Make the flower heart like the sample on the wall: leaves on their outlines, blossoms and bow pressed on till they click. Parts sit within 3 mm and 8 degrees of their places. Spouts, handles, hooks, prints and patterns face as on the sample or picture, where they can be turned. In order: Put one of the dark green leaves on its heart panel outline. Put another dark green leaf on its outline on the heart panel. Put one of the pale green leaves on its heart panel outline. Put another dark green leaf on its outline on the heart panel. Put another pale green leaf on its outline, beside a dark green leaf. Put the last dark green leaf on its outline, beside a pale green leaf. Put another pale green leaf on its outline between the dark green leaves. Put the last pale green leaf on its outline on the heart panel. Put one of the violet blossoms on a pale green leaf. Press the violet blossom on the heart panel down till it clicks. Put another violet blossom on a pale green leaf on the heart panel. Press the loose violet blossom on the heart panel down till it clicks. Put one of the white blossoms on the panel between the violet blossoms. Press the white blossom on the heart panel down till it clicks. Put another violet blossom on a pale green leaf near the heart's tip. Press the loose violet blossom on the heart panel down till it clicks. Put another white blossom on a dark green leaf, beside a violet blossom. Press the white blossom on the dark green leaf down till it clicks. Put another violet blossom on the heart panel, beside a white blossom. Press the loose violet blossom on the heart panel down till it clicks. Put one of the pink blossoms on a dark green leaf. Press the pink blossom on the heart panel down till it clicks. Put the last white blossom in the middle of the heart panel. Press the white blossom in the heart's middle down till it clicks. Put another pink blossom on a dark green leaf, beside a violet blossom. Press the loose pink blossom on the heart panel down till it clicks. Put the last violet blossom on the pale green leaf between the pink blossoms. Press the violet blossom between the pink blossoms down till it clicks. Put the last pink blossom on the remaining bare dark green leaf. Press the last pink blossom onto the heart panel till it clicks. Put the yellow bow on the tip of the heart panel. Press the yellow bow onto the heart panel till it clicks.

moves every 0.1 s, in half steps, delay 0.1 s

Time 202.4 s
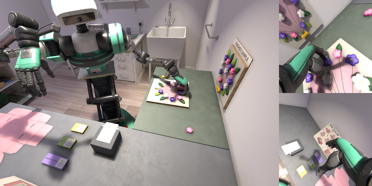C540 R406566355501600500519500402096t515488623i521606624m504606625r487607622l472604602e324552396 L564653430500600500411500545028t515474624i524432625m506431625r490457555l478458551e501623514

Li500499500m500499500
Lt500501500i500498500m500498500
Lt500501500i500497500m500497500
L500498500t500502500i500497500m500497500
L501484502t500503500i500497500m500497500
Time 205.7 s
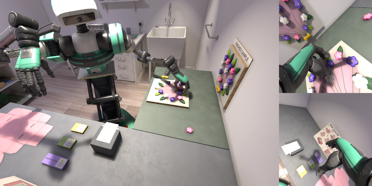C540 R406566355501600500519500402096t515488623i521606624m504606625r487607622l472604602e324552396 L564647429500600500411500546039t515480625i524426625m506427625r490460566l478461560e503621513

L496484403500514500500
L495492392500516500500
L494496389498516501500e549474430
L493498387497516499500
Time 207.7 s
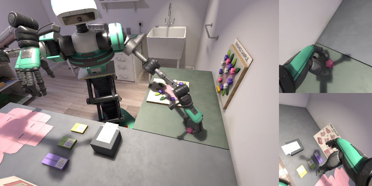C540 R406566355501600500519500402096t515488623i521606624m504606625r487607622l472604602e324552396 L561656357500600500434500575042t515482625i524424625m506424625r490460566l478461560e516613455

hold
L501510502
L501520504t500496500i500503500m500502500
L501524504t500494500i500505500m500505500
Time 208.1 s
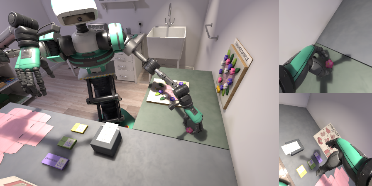C540 R406566355501600500519500402096t515488623i521606624m504606625r487607622l472604602e324552396 L561656356500600500434500575042t515482625i524424625m506424625r490460566l478461560e516613455

L501516502t500494500i500505500
L500508500t500495500i500505500m500505500
Lt500495500i500505500m500505500
Lt500500499i500505500m500505500
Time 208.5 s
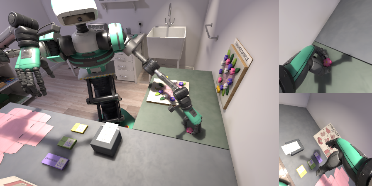C540 R406566355501600500519500402096t515488623i521606624m504606625r487607622l472604602e324552396 L561660357500600500434500575032t515476625i524430625m506429625r490460566l478461560e515614455

Lt500496499i500501500m500501500
Lt501490498i499502499m500502499r500500498l501500498
Lt502483496i499504498m500504498r500500497
Li499506498m500506497l501499497
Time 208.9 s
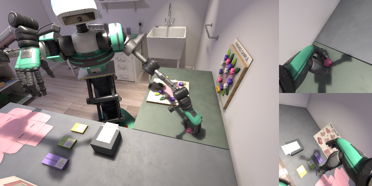C540 R406566355501600500519500402096t515488623i521606624m504606625r487607622l472604602e324552396 L561660357500600500434500575030t515476624i524431626m506431626r490460566l478461560e515614455

Li499508498m500508497r500500497l501500497
Lt501487497r500500497
L498490507500502500500l500500498
L497480518500506500500r500500497l500500498
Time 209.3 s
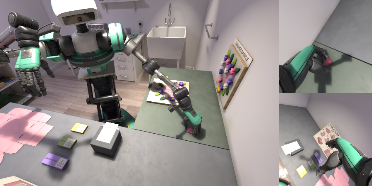C540 R406566355501600500519500402096t515488623i521606624m504606625r487607622l472604602e324552396 L561660357500600500434500575028t515474624i524431625m506430625r490460562l479461556e515614455

L493468544500514500500
L487462571501524502500i499507499r500499497l500499498
L483452592500530500500
L481446598500534500500
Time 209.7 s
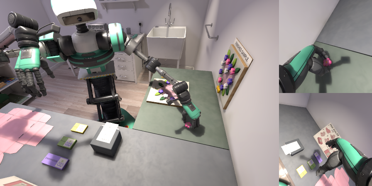C540 R406566355501600500519500402096t515488623i521606624m504606625r487607622l472604602e324552396 L560654365500600500442500581028t515474624i524432625m507431625r490460559l479460554e519614465

L479444599501534502500r500499498l500499498
L477448600501534502500
L477468600501534502500
L477486600501536502500r499499499l500499499
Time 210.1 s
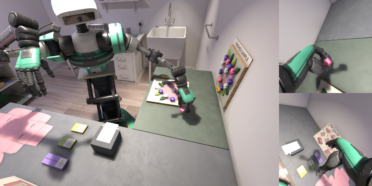C540 R406566355501600500519500402096t515488623i521606624m504606625r487607622l472604602e324552396 L555644385501600499463501593028t515474624i524432626m507431625r490459557l478459552e525608489

L478498602501534502500
L478500602503534501500
L480502601503534501500
L480500601500534500500
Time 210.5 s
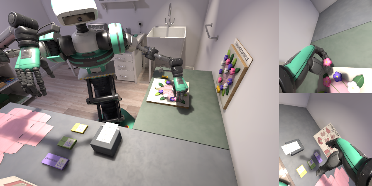C540 R406566355501600500519500402096t515488623i521606624m504606625r487607622l472604602e324552396 L549642405500600499487501599028t515474624i524432626m507431625r490458556l478458551e518611506

L478500602500534500500
L476500602503534501500
L478502602503534501500
L477502600501534502500
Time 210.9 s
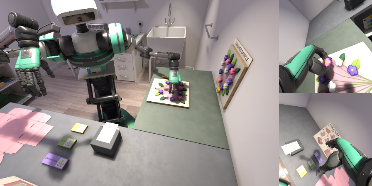C540 R406566355501600500519500402096t515488623i521606624m504606625r487607622l472604602e324552396 L544642425501600499511501599028t515474624i524432626m507431625r490458556l478458551e507614519

L477504600501536502500
L477506600503534501500
L479514593501532502500
L481524579500528500500
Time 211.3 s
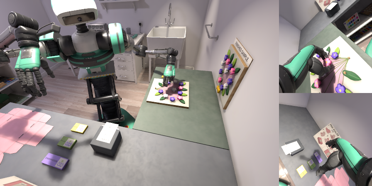C540 R406566355501600500519500402096t515488623i521606624m504606625r487607622l472604602e324552396 L540642446500600500535500594028t515474624i524432626m507431625r490458556l478458551e497613528

L487530557500520500500
L492528534503510501500
L497520516503504501500
L500514506
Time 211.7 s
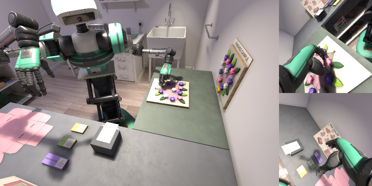C540 R406566355501600500519500402096t515488623i521606624m504606625r487607622l472604602e324552396 L537648458500600499548500588028t515474624i524432626m507431625r490458556l478458551e491613532

L501508502
hold
hold
hold
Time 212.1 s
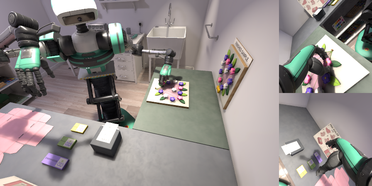C540 R406566355501600500519500402096t515488623i521606624m504606625r487607622l472604602e324552396 L537650459500600500549500587028t515474624i524432626m507431625r490458556l478458551e490613533

L498506494500496500500
L499510492500492500500
L500510494t500486497r500499500
L499506498500496500500
L500508500
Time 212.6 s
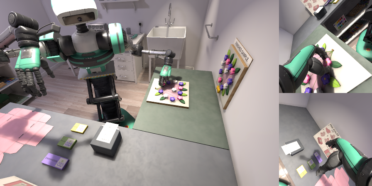C540 R406566355501600500519500402096t515488623i521606624m504606625r487607622l472604602e324552396 L537651457500600500546500589028t515474624i524432626m507431625r490458556l478458551e489614532

L500510500
L500510500
L500508500
L500506500
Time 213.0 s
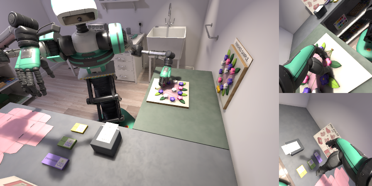C540 R406566355501600500519500402096t515488623i521606624m504606625r487607622l472604602e324552396 L536653457500600500545500589028t514474624i524432625m507431625r490457556l478458551e489614532

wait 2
Lt501493498i500503499m500504499
L500504500t500499500i500499500m500501500
Lt500501500m500499500
Lt500501500i500498500m500498500
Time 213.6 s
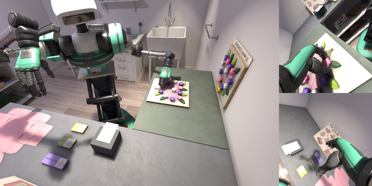C540 R406566355501600500519500402096t515488623i521606624m504606625r487607622l472604602e324552396 L536654457500600500545500590028t514475624i524432625m507431625r490457556l478458551e489615532

Lt500502500i500498500m500497500
L501498502t500502500i500497500m500497500
L501484502t500503500i500497500m500497500
L503472503t501496500i500503500m500503500r500503510l501503509
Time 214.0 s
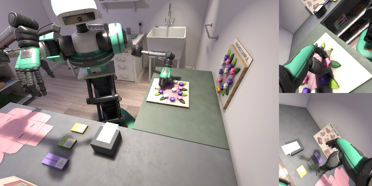C540 R406566355501600500519500402096t515488623i521606624m504606625r487607622l472604602e324552396 L537654457500600500545500589034t514477625i524429625m507428625r490457556l478458551e489615532

L503474501t501490500i500510500m500509500
L502486499t501487500i500512500m500512500
L500494500t500489500i500511500m500512500
Lt500496500m500505500
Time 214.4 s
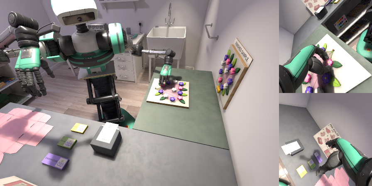C540 R406566355501600500519500402096t515488623i521606624m504606625r487607622l472604602e324552396 L537650458500600500545500589020t515470625i524436626m507434625r490460565l479461559e490614532

Lt500497500m500505500
Lt500496498i499503499m500502499
L500502500t500499500i500501500m500502500
L500504500
